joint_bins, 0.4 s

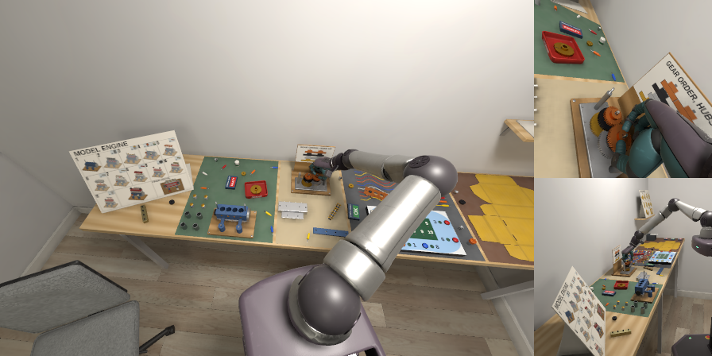R joints 62 75 42 74 -5 26 -74, 588 -269 78, 2 2 -100, 90 44 2, 7, tips 18 31 107, 18 61 108, 7 45 63, -11 43 56, -22 42 51. Torso joints 859. Base. Camera 16 132 879, 61 -16 -78, -25 -97 0

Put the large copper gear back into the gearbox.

128 128 128 128 128 128 128 45 127 120 129 126 137 129 128 127 132 128 126 131 128 126 131 128 128 128 128
